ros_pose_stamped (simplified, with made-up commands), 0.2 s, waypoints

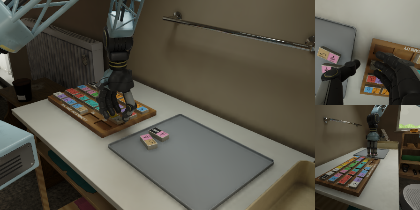R 629 40 841, 0 3 -100, 9 100 3, 41, tips 0 -33 176, 30 31 178, 0 31 179, -30 30 178. Camera -145 -607 1365, 76 47 -44, 53 -85 1
pose: {position: {x: 0.6295, y: 0.0398, z: 0.8409}, orientation: {x: -0.046, y: -0.999, z: -0.017, w: 0.002}}
gripper: {position: 0.0406}
thumb: {thumb_x: 0.0000, thumb_y: -0.0331, thumb_z: 0.1762}
index: {index_x: 0.0303, index_y: 0.0307, index_z: 0.1785}
middle: {middle_x: 0.0000, middle_y: 0.0308, middle_z: 0.1785}
ring: {ring_x: -0.0303, ring_y: 0.0301, ring_z: 0.1781}

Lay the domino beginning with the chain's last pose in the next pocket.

pose: {position: {x: 0.6223, y: -0.0371, z: 0.8376}, orientation: {x: 0.252, y: -0.968, z: -0.014, w: 0.007}}
gripper: {position: 0.0408}
thumb: {thumb_x: 0.0000, thumb_y: -0.0333, thumb_z: 0.1762}
index: {index_x: 0.0303, index_y: 0.0308, index_z: 0.1784}
middle: {middle_x: 0.0000, middle_y: 0.0309, middle_z: 0.1785}
ring: {ring_x: -0.0303, ring_y: 0.0292, ring_z: 0.1780}
